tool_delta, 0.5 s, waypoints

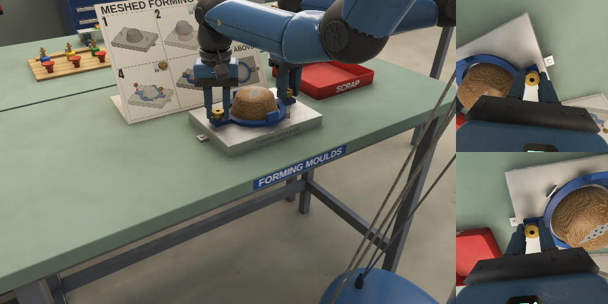R 144 418 910, 0 100 0, -83 0 -56, 28. L -32 417 806, 0 100 0, -100 0 3, 29. Base. Camera 478, -1 55 84, 100 2 0

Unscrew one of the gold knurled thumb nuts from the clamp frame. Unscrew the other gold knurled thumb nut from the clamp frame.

R500500499500500374472 L500500500500500374471 B500500500
